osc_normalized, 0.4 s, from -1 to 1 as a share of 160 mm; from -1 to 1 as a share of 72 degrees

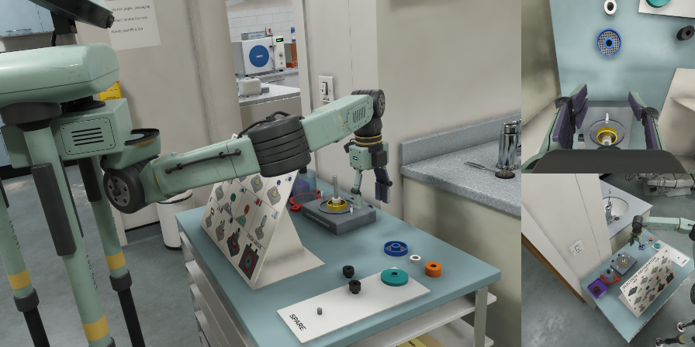R 775 33 110, 0 0 -100, -95 -30 0, 67. Base. Camera 370 -918 547, 13 94 -32, 98 -18 -12

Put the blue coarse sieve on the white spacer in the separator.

[0.122, -0.408, -0.227, 0.000, 0.000, 0.000, -0.12, 0.000, 0.000, 0.000]
